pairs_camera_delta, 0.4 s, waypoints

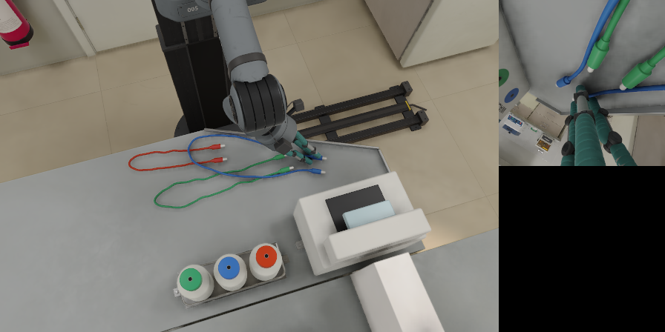R 180 -30 1096, 67 38 64, -73 15 67, 20. Base. Camera 1023, -1 -38 -92

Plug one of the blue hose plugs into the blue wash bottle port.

position x=+2 y=+1 z=+3 rotation rx=+0.1 ry=+0.0 rz=-0.1 grip=-20
